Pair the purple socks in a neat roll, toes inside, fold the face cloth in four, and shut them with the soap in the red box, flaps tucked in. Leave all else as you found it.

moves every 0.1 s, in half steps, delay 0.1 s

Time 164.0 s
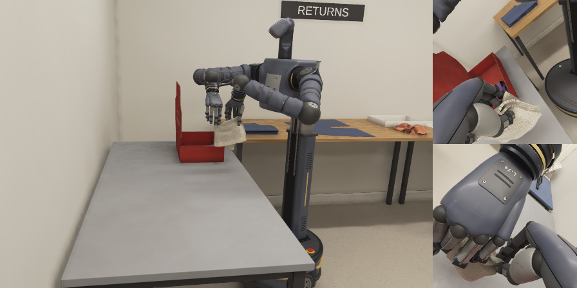C514 R502585685501600500515500401001t514534625i521551626m506550627r487547622l472549609e481543787 L526587689501600500515500401011t521455622i521415628m508443629r487431622l472428610e595565639

R495498510498502502500 B475501444
B472502438
L502498504 B472502438
B474501445
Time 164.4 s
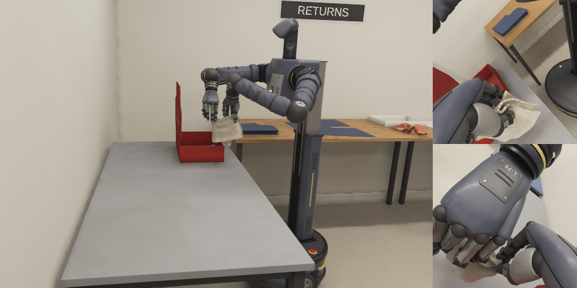C514 R499585703501600500501500400001t514534625i521550626m506550627r487547622l472549609e494543810 L523587704501600500502500400011t521455622i521415628m508443629r487431622l472428610e583565646

Lt497482491 B480501459
R496502496 B488500473
L500502496 B495500489
R492502497
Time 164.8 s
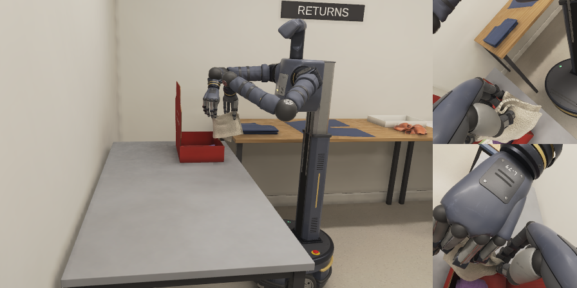C514 R499585725500600499485500401001t513534625i521550626m506550627r487547622l472549609e508543828 L523587722500600499485499401011t521455622i521415628m508443629r487431622l472428610e574565653

hold
hold
hold
hold
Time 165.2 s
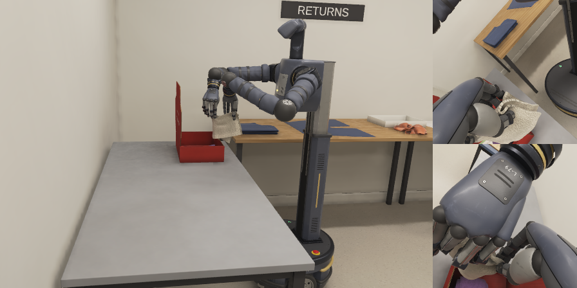C514 R499585725501600500485500401001t513534625i521550626m506550627r487547622l472549609e509543828 L523587721500600500485500401011t521455622i521415628m508443629r487431622l472428610e574565653

hold
L500502498
hold
L502500500
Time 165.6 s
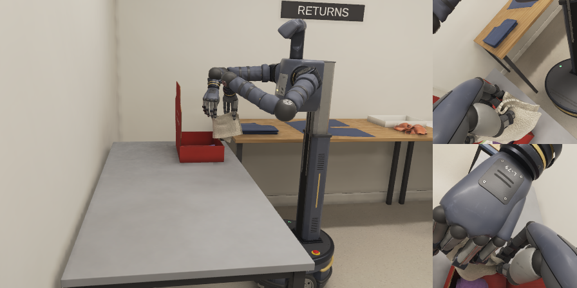C514 R499585725501600500485500401001t513534625i521550626m506550627r487547622l472549609e509543828 L523587722500600499485500401011t521455622i521415628m508443629r487431622l472428610e574565653

R500498502500500500500 L500500502500500500500
hold
R498500500 L500500500
hold
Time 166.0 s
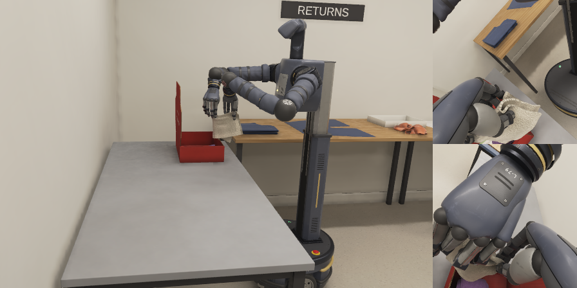C514 R499585725501600500485500401001t513534625i521550626m506550627r487547622l472549609e509543828 L523587721501600499485499401011t522455622i521415628m508443629r487431622l472428610e574565653

hold
hold
hold
hold
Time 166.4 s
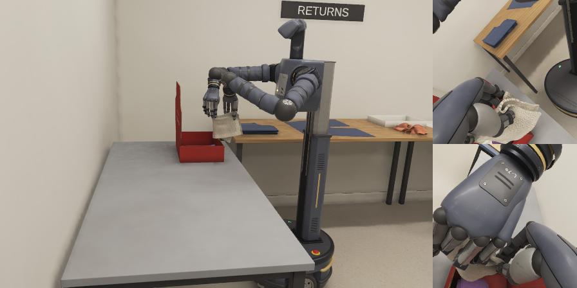C514 R499585725501600500485500401001t513534625i521550626m506550627r487547622l472549609e509543828 L523587721501600499485499401011t522455622i521415628m508443629r487431622l472428610e574565653

hold
hold
hold
R470500529500492502500 L475500534500492502500
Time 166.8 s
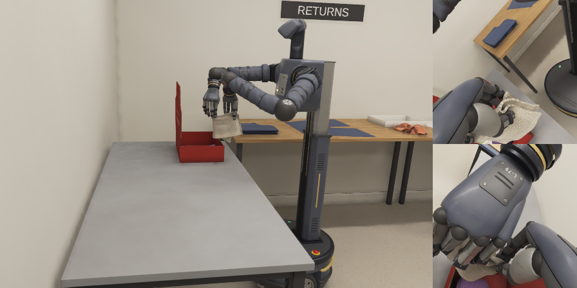C514 R499585725501600500485500401001t513534625i521550626m506550627r487547622l472549609e509543828 L523587721501600499485499401011t522455622i521415628m508443629r487431622l472428610e574565653

R444500553500484504500 L447502567500482504500
R431500566500480504500 L434504582500480504500
R431500568500480504500 L433504584500480506500
R433500564500480504500 L436502579500480506500
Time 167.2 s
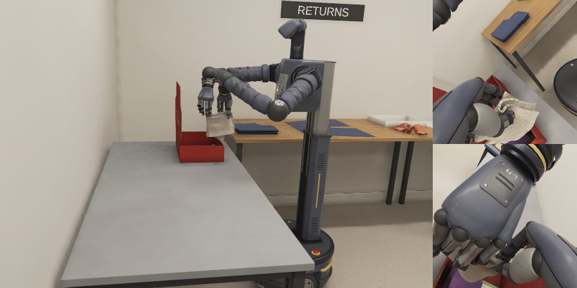C514 R490585733499600500495500400001t513534625i521550626m506550627r487547622l472549609e509545834 L514587732500600499495499400011t521455622i521415628m509443629r487431622l472428610e565566660

R437498561500480506500 L438502577500480506500
R439500563500478506500 L438502581502480506500
R441502569500480504500e502500522 L441504587502480506500
R449502582500488502500e505500538 L449504592500486506500
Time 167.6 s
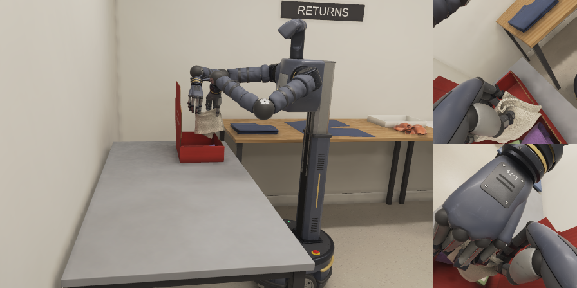C514 R477585747496600499510500401001t514534625i521550626m506550627r487547622l472549609e510547840 L500588749497600499510499401012t521455622i521415628m509443629r487431622l472428610e552567673

R458502594e508500551 L460502598
R466502601e513502561 L468502603
R472504603e517502565 L474506604
R474514600 L476512600
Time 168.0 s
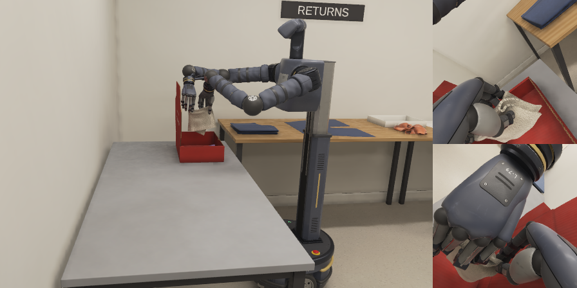C514 R467585766495600499515500401001t514534625i521550626m506550627r487547622l472549609e512547851 L491589770495600498516499401012t521455622i521415628m509443629r487431622l472428610e542565689

R477526590 L477524590
R484548553 L486548555
R493568515 L495568518
R501576488 L501578490e517536489
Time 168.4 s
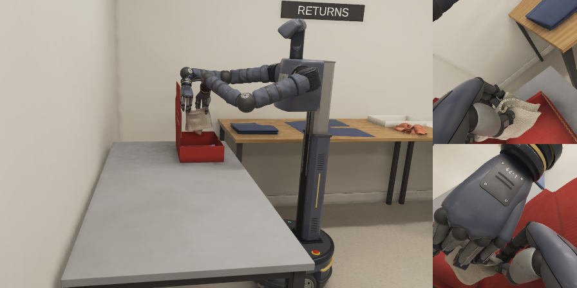C514 R463591784495600499515499401001t514534625i521551626m506550627r487547622l472549609e515551861 L486595788495600498516499401012t521455622i521415628m509443629r487431622l472428610e537566704

R504576474 L504578476
R503572468 L505572467
R505568461e495526468 L509566463
R506564455e495522464 L510560455
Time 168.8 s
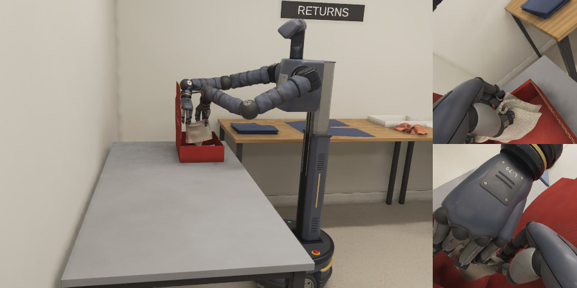C514 R464608779495600499516500401001t514534625i521550626m506550627r487547622l472549609e516559857 L487611783495600499516499401012t521455622i521415628m509443629r487431622l472428610e541574701

R510560449 L510556449
R508558449 L510554449
R508556451 L510552453
R506554455 L509548457
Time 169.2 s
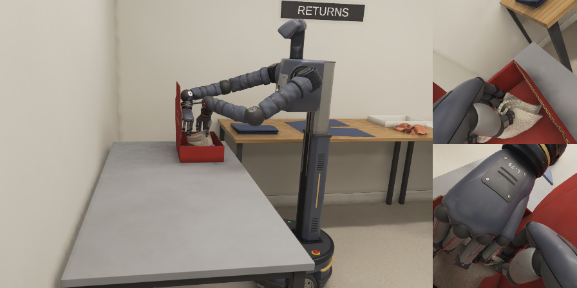C514 R465622769495600499515500401001t514534625i521550626m506550627r487547622l472549609e515564849 L489624773495600499516499401012t521455622i521415628m509443629r487431622l472428610e548580693

R507552459 L509546459
R507552459 L509546459
R505548461 L509544463
R502530476 L504526478
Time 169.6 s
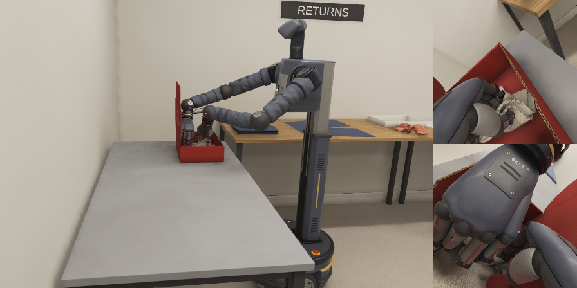C514 R467632761495600499515500401001t514534625i521550626m506550627r487547622l472549609e516570839 L490633764495600499516499401012t521455622i521415628m509443629r487431622l472428610e553584688

L503510494
hold
hold
hold
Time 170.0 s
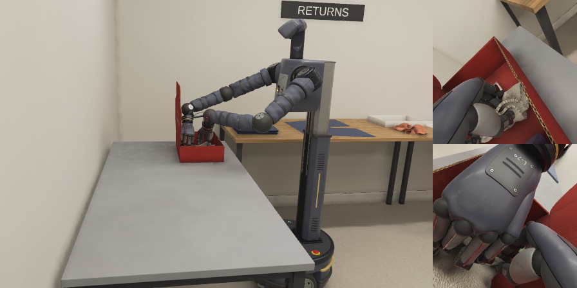C514 R467637756495600499515500401001t514534625i521550626m506550627r487547622l472549609e516572835 L491637761494600499516500401012t521455622i521414628m509443629r487431622l472428610e555585686

R495468518 L499476516
R493436539e490466551 L497448534
R490426551e491458557 L494436551
R493430557 L495440557
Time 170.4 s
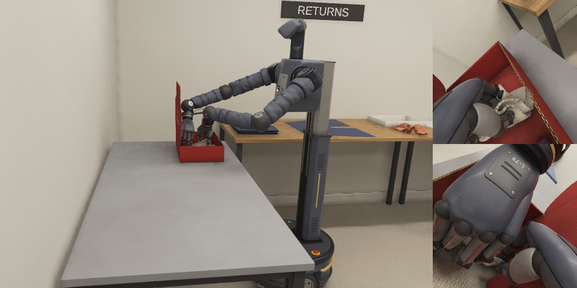C514 R467631760495600499515500401001t514534625i521550626m506550627r487547622l472549609e515569840 L490632763495600499516500401012t521455622i521415628m509443629r487431622l472428610e553584688

R491438563 L491446563
R487444567 L489450567
R488448571 L488452573
R488454571 L490458571
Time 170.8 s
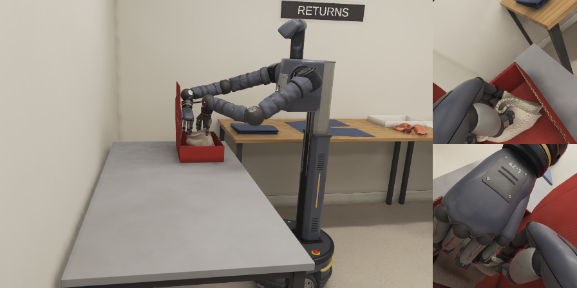C514 R465618773495600499515500401001t514534625i521550626m506550627r487547622l472549609e515563852 L488620777495600499516499401012t521455622i521415628m509443629r487431622l472428610e546579696

R492484553 L494488551
R496520524 L498522526e496502520
R500542496 L502542496
R504550472 L504548472
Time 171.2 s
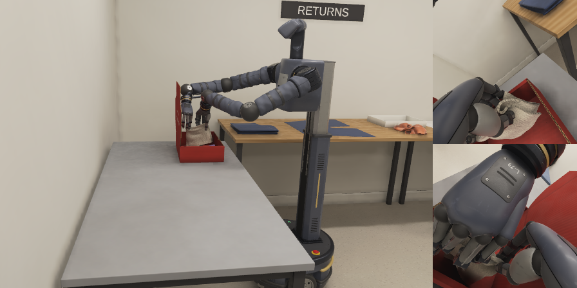C514 R463615784495600499515500401001t514534625i521551626m506550627r487547622l472549609e517561859 L487617788495600498516499401012t521455622i521415628m509443629r487431622l472428610e542576704

R507552457e495518466 L507548459
R508546449e493516458 L510544451
R508542447e494518456 L512540447
R510542445 L512536445
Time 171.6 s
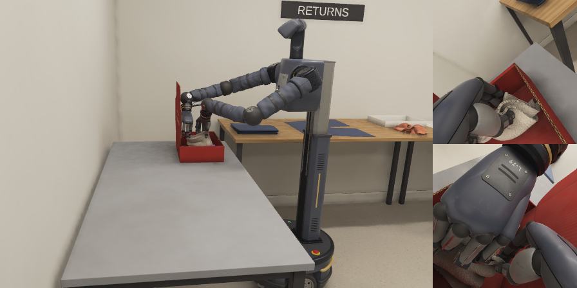C514 R464626775495600499516500401001t514534625i521550626m506550627r487547622l472549609e516566852 L488627779495600499516499401012t521455622i521415628m509443629r487431622l472428610e546581699

R509534443 L511532443
R509528443 L511528443
R509526443 L511524443
R508526447 L510522447
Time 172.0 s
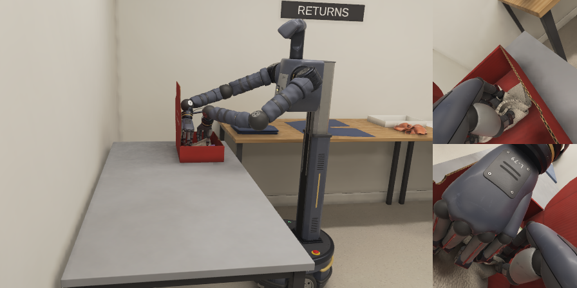C514 R467634763495600499516500401001t514534625i521550626m506550627r487547622l472549609e516570842 L490634767495600499516500401012t521455622i521415628m509443629r487431622l472428610e552584690

R503516468 L507514467
L503506490
R498500502
hold
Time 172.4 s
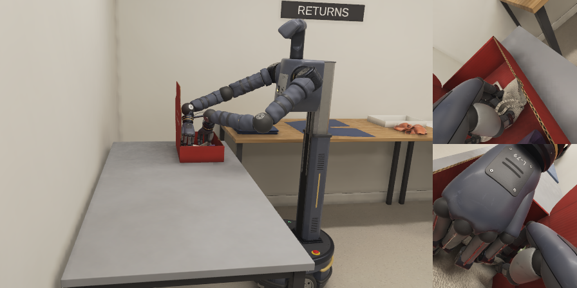C514 R468637755495600499515500401001t514534625i521550626m506550627r487547622l472549609e516572835 L491637759494600499516500401012t521455622i521414628m509442629r487431622l472428610e555585685

hold
hold
R498502498 L502502496m496517492
R500502496t504526489i499487494m499494495r500503501l499504501 L502502494t497488494i500503500m496514493r500499500
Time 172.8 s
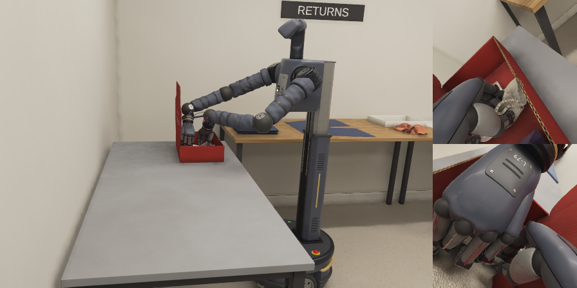C514 R468637755495600499515500401001t514534625i521550626m506550627r487547622l472549609e516572835 L491637759495600499516500401012t521455622i521414628m509442629r487431622l472428610e555585685

R500500494t502508496i500506500m498508498r500511501l498513502 L502502494t496504500i500507499m497501496r500497500l500498500
R500498494t501490499i500518500m499518499r500521500l498522501 L501502492t496521502i501509498m500487496r500496500l500497500
R500496494t501484500i499519500m500521499r500522500l501518500 L501498492t496525503i500509498m500485498l500497500
R502494494t501481501i500518498m500517500r500515499l501511499 L501494492t496524502i500509497m500485497
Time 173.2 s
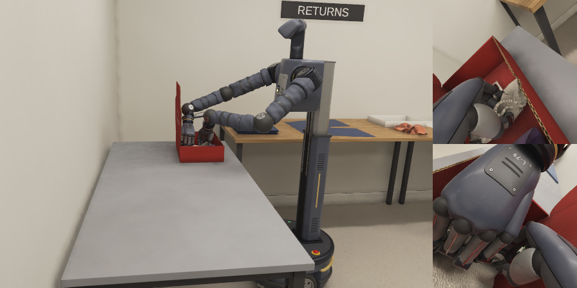C514 R468637754495600499515500401007t514536623i521558626m504558625r487558622l470561611e516572834 L492637758495600499516500401016t518460622i521419627m504439627r487428622l472426610e556585684

R502490494t500491501i500509499m500508500r500508499l502507499 L500490494t498511501i500507498m500492499
R502480494i500503499m500505500l501505499 L502482494t500502500i500505498m500498499
R502448496t500501500r500501500e487470513 L505448494500498498500i500499500m500501501
R500416504i500499501m499500500 L509416493502494496500t501497500i500498501m500499501r500502500l500502500
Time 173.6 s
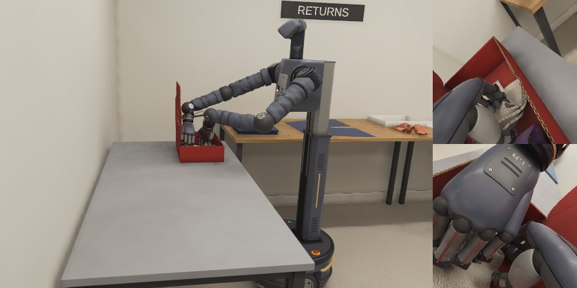C514 R468634753495600499516500401040t515519624i521574625m504574625r487574621l472574610e516571833 L492635756494600499516500401040t514482624i521429625m504425625r487427622l472425610e556584683

R501402512t500501500m500499500 L515404491502490494500t501493499i500500501m500499500r500504500l500504500e494462470
R500406524 L521412484501486492500t500499500i500499500m500501500r500499500l500499500e497462466
R496426548500500496500m500499500 L518436478502478494500t500501500
R494450573502502494500 L514460473502470498500
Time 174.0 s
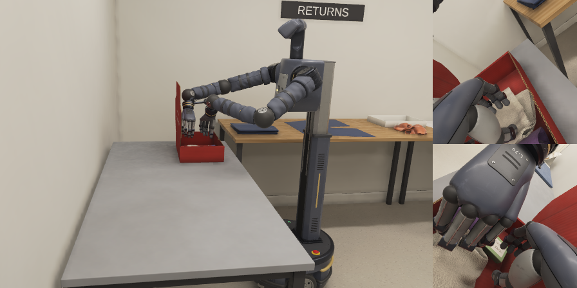C514 R468615755494600499516500401039t515520624i521574626m504574625r487574621l473576609e512561840 L495615754499600499523500403035t516477624i521428625m504425625r487429622l472427610e555577676

R491464589502504494500 L512470469502466500500
R494470593500506494500e514484569 L512474469500468498500
R503476580496512496500e520486575 L508484481500480498500
R509480565492520499500 L503494494
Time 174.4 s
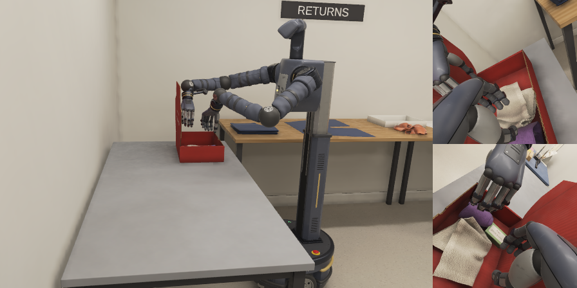C514 R467606771498600500513500401038t515520624i521574626m504573625r487574621l473576609e515557855 L498609748500600500543501410038t515479624i521427625m504427625r487426622l473424610e561575668

R515484555488528499500
R518482549486530501500
R522482546486530501500
R522480546486532501500
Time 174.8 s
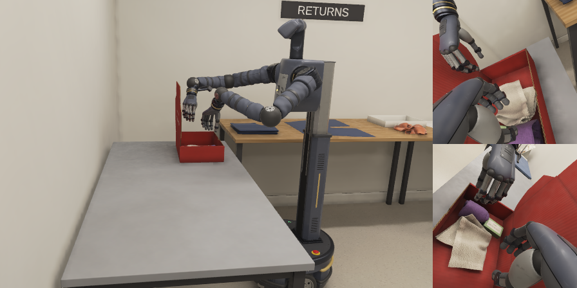C514 R469602785498600492496492400038t515520624i521574626m504573625r487574621l473576609e522556873 L498607747500600500549500413038t515479624i521427625m504427625r487426622l473424610e561574668

R522482544486532501500
R522482544486530503500
R522484546486530503500
R522482542486528501500
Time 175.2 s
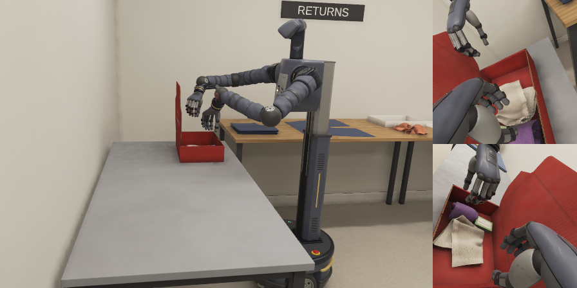C514 R474597796492598482470480407038t515520624i521574626m504573625r487574621l473576609e534555888 L499607747500600500549500413038t515479624i521427625m504427625r487426622l473424610e561574668

R514488525492518501500 L500500500
hold
hold
hold
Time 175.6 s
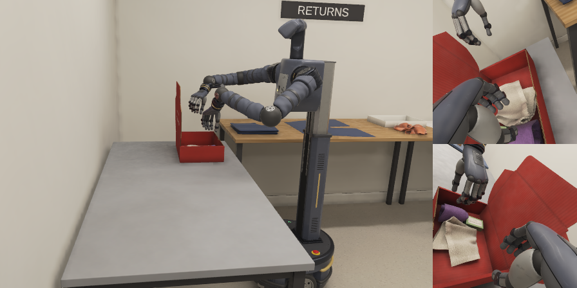C514 R477594802488597477458474413038t515520624i521574626m504573625r487574621l473576609e542553895 L499607747500600500548500413038t515479624i521427625m504427625r487426622l473424610e561574668

hold
hold
L502498500
R502500500
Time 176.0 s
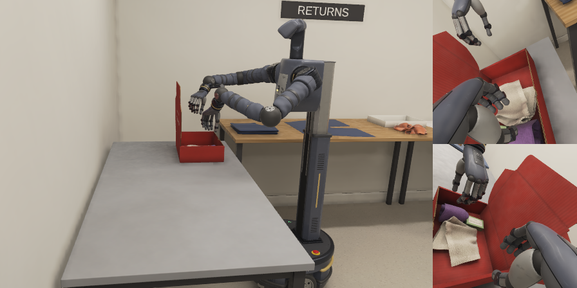C514 R477595801488597477458474413038t515520624i521574626m504573625r487574621l473576609e542553895 L498607747500600500548500413038t515479624i521427625m504427625r487426622l473424610e561574668

hold
hold
hold
R501506490502514496500t500492500i500508499m500508500r500508500l500508500 L493484460507490507500
